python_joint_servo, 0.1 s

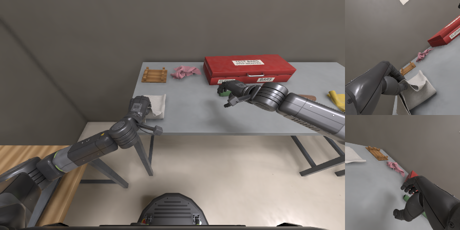R joints 66 65 -71 115 39 -47 51, 532 -240 982, 33 9 -94, 91 23 34, 60, tips 15 9 124, 21 84 125, 4 84 125, -13 85 122, -28 87 110. L joints 38 41 -60 127 -14 -69 68, 494 111 958, 61 -7 -79, -79 10 -61, 0, tips 14 -39 125, 19 -52 126, 4 -52 126, -13 -47 122, -27 -49 109. Torso joints 311. Base. Head 0 49. Camera 83 -1 1397, 64 0 -77, 0 -100 0
right.servo_j([1.157, 1.128, -1.238, 2.015, 0.676, -0.817, 0.886])
right.gripper.move(0.060)
right.move_thumb(0.015, 0.009, 0.124)
right.move_index(0.021, 0.084, 0.125)
right.move_middle(0.004, 0.084, 0.125)
right.move_ring(-0.013, 0.085, 0.122)
right.move_little(-0.028, 0.087, 0.110)
left.servo_j([0.662, 0.714, -1.040, 2.211, -0.244, -1.204, 1.191])
left.gripper.move(0.000)
left.move_thumb(0.014, -0.039, 0.125)
left.move_index(0.019, -0.052, 0.126)
left.move_middle(0.004, -0.052, 0.126)
left.move_ring(-0.013, -0.047, 0.122)
left.move_little(-0.027, -0.049, 0.109)
torso.move(0.311)
base.move(0.000, 0.000, 0.000)
head.move(0.000, 0.849)

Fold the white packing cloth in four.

right.move_middle(0.004, 0.085, 0.125)
left.servo_j([0.773, 0.676, -1.011, 2.143, -0.014, -1.255, 1.095])
left.move_thumb(0.017, -0.065, 0.115)
left.move_index(0.020, -0.037, 0.120)
left.move_middle(0.005, -0.044, 0.123)
left.move_ring(-0.013, -0.048, 0.122)
